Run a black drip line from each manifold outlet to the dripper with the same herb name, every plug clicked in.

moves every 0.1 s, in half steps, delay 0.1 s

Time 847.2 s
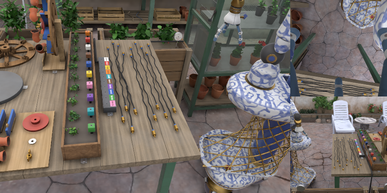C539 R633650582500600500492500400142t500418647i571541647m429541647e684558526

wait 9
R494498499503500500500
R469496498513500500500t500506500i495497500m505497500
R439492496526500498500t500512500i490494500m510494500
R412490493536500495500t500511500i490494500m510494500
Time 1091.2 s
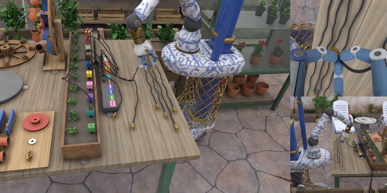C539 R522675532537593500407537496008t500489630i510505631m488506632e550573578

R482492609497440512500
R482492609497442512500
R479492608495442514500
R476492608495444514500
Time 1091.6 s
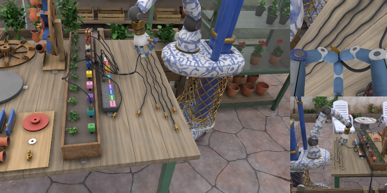C539 R518674556526596510415528454007t500490629i510505632m488506633e555567588

R472492606495448514500
R466492601494452512500
R459490598494456509500
R454490595493462508500
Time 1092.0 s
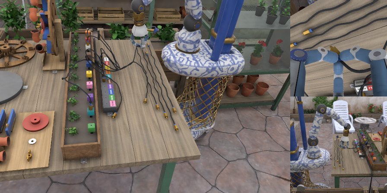C539 R511672579512599512438517424007t500490629i510505632m488506633e562562598

R448490591493466508500
R446488588492468506500t500503500i489495492m512494491
R444488585492470506500t500504499i490495492
R441488582492472506500t500502500
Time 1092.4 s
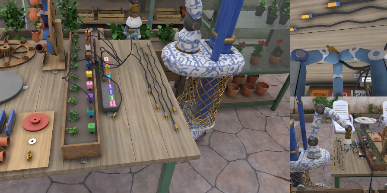C539 R499670598505600507460509409004t500493628i510504632m489504632e562562604

R436486575494474505500
R430482563495478506500
R423480548496482505500t500501501i489496492e454520509
R420478533498486504500
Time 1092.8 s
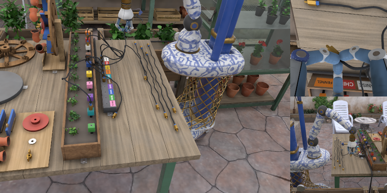C539 R484667614501600502478502402003t500493628i510504632m489504632e555564609

R417476520498490504500
R418474511499492506500
R416474505499494506500
R416474501501496504500
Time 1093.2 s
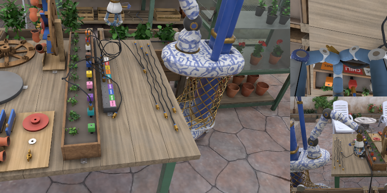C539 R466662619498600500487500401003t500493628i510504632m489505632e543570610

R417474502501496504500
R418476501499496506500
R417480500499496506500
R421490492501496504500
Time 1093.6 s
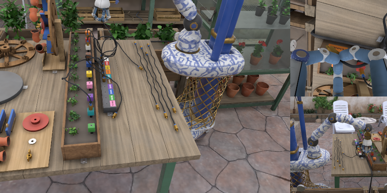C539 R448656619496600500490499400003t500493628i510504632m489505632e530580611

R428506481501496504500
R441522474
R455530474500498503500
R473526480500498503500
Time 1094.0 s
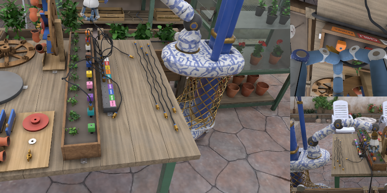C539 R432657615494600500493499400003t500493628i510504632m489505632e517594611

R488512491
hold
hold
R500498500498500501500
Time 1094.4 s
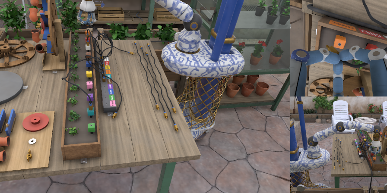C539 R429661613493600500494499400003t500493628i510504632m489505632e514598610

hold
hold
R501502502484498502500
R502504503465496504500i488497491m511496492
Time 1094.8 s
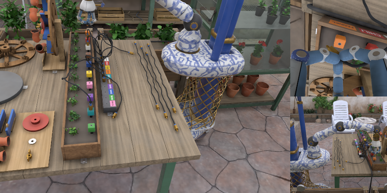C539 R429660613493600499494499400003t500493628i510504632m489505632e515598610

R503504508455496504500
R501504504451496504500
R502506503446496505500
R504506505446496505500
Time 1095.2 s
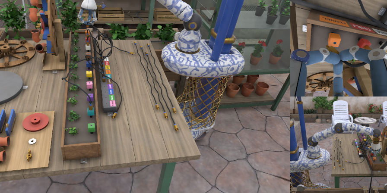C539 R429661612491595469498469405003t500493628i510504632m489505632e515599621

R504508505446496505500
R502508503449496506500
R502506506452496506500
R502504506458496504500
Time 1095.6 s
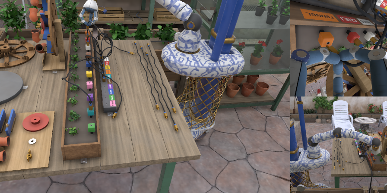C539 R430662612490576436502435424003t500493628i510504632m489505632e515606635

R501502502475498504500
R500500500491500502500
hold
hold
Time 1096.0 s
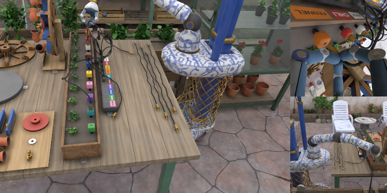C539 R430662612489561422505422438003t500493628i510504632m489505632e514612641

R500500500
R500504497498500501500
R499508498
R499508498498498501500
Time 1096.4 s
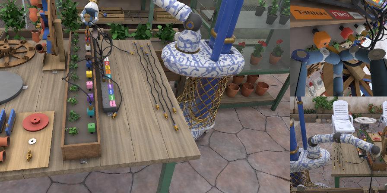C539 R430663612489561421505421438003t500493628i510504632m489505632e514612641

R499506498
R500506500500500500500
hold
R500506500t500502500i489495492m511495492
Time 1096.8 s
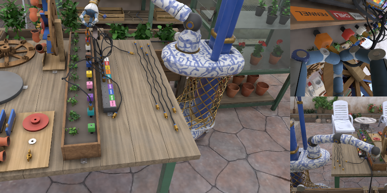C539 R430664612489560421506421439003t500494628i510504632m489505632e514614642

R500508500
R500500500
hold
hold
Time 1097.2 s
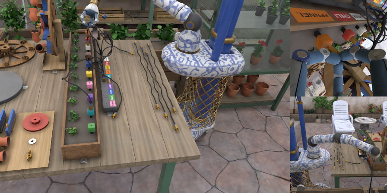C539 R430665612489560421506421439003t500494628i510505633m490505632e514614642

hold
hold
hold
R496500498
R493500498
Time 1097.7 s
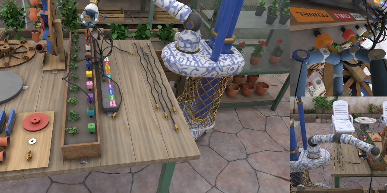C539 R430664612489560421506421439003t500494628i510505633m490505632e514614642

R492500496
R490500497
hold
hold
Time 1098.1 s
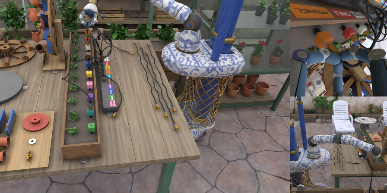C539 R428664611489561421506421439003t500494628i510504632m489504633e513616641

hold
hold
hold
R499504498
R499510498t500506497i483492486m517492486
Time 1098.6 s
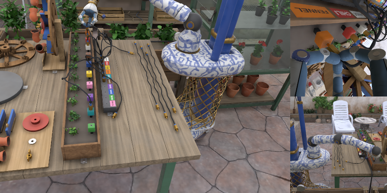C539 R428664611489560421506421439003t500494628i510504632m489504633e513616641

R497516500t500509495i480489482m521490482
R498522501i479489481m521490481
R498526501
R498530501m522488480
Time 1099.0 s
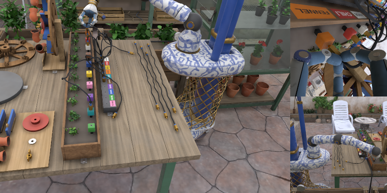C539 R428665611489560421506421439001t500497626i509507632m490505633e513617641

R499534498i480485481
R498534497t500506497
R498538497
R498538497
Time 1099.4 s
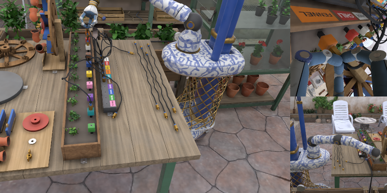C539 R428667612488560421507421440002t500499626i509509632m489507633e512618641

hold
R498536494
hold
R498534494i479484483m522485482
R498518497t500498501i485488488m516489487
R496502498t500487506i498496497m503496496
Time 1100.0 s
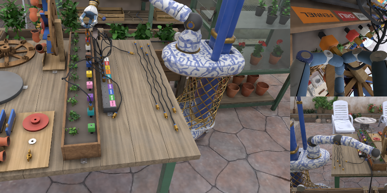C539 R428667612488559420507421440002t500500625i509510632m489508632e512618642

R496496498t500480507i508501500m494502499
R497494500t500481507i510502501m492505500
R500490503t500485505i510503501m492505501
R502486509t500496501i505501501m496502501
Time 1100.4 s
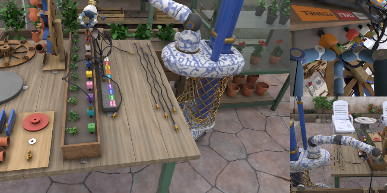C539 R428666612489560421506421439019t500482632i514509632m485508631e512618641

R502480519t500501500i501501501
R503476528i499500500
R504468535
R508458537500502497500
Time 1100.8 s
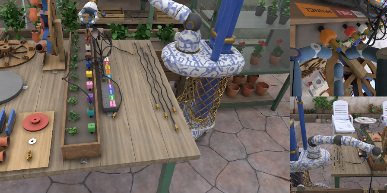C539 R428662616489561421506421439027t500479633i519511633m482510632e512619642

R537452532504506485500
R568456527506512468500
R562480516511522454500
R538508507516528445500
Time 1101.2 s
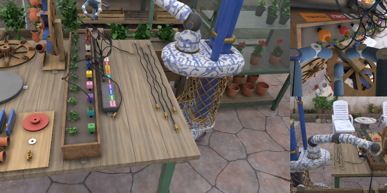C539 R436653623492564423493423437026t500479633i518511633m481510632e517610644

R531528494520532440500
R538536484520532440500
R554536475521532442500
R563538470521532442500
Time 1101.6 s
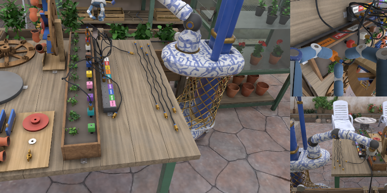C539 R445658623506575434448445434026t500479633i518511633m481510632e518604640

R570538467522534443500
R570540467526536445500
R570538467532536449500
R572538466535538454500
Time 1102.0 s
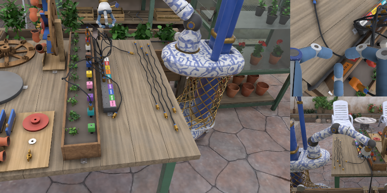C539 R460666617523580444417486447026t500479633i518511633m481510632e521594631

R570538467539538456500
R570536467540538457500
R568538467540538457500
R568540467542538459500
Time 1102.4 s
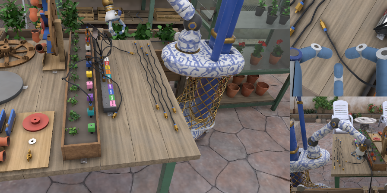C539 R476675610536584459407528476026t500479633i518511633m481510632e524586620

R562550469541538462500
R555558474541536464500
R537560482534528472500
R521552492524520482500e476530468
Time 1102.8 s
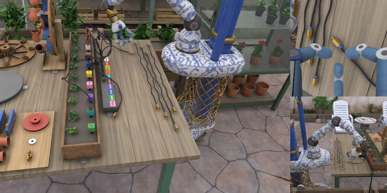C539 R491686604551582473418556515026t500479633i518511633m481510632e523587609

R510530497513510490500
hold
R500500500
hold
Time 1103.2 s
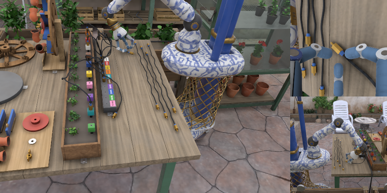C539 R494693603556580478426560529026t500479633i518511633m481510632e520591604

hold
hold
R512510499501502502500
R520520497
R519522496501500502500
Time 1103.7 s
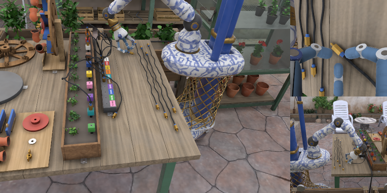C539 R495695603555581478425559530026t500479633i518511633m481510632e520591604

R510522497
R504514499
hold
R503502500
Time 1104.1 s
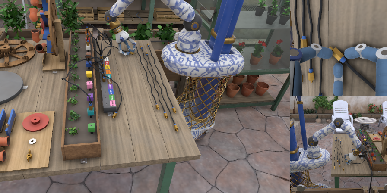C539 R497698602554581478425559530026t500479633i518510632m482510632e520591604

hold
Rt500503500i498500501m502500501
Rt500505499i496498500m504498500
R500500500m504498500
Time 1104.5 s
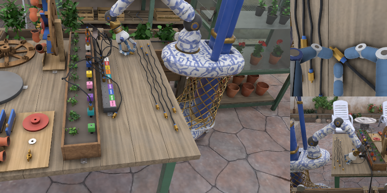C539 R497698602554581478425558530024t500481633i518509633m482510633e520591604

Rt500504500i495498500m505498500
Rt500503500i496498500m504498500
R500502500t500504500i496498500m504498500
Rt500500499i499500499m501500499
